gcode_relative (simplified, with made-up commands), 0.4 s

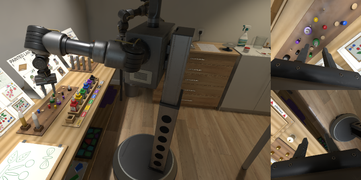R 417 -443 174, 0 0 -100, -98 18 0, 50. L 607 252 74, 0 -1 -100, 73 69 -1, 41. Base. Camera -164 882 668, 26 -80 -54, -94 -34 5

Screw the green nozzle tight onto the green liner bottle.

T2 G91 G1 X0.5 Y0.3 Z-4.3
